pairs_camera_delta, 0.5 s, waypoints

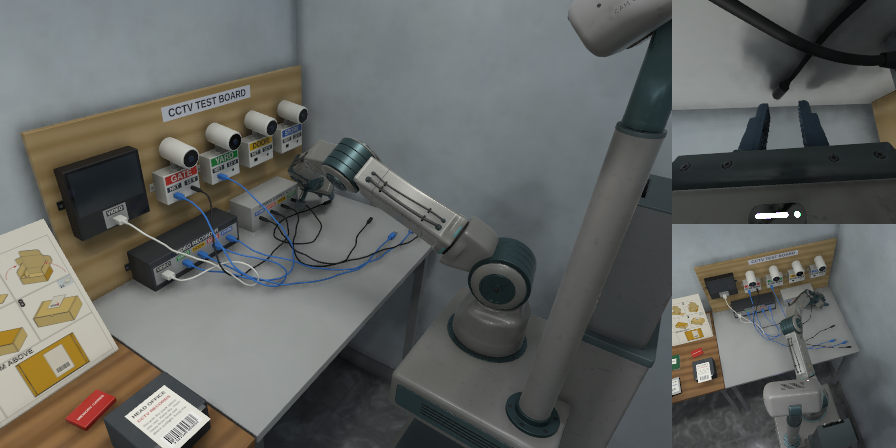R -33 -97 1508, 28 28 92, -91 -24 35, 31. Base. Camera 717, 3 -86 -51

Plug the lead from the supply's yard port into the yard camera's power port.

position x=+1 y=+21 z=+13 rotation rx=+3.9 ry=+1.0 rz=-1.4 | base forward=+0 left=+0 turn_left=+0.0
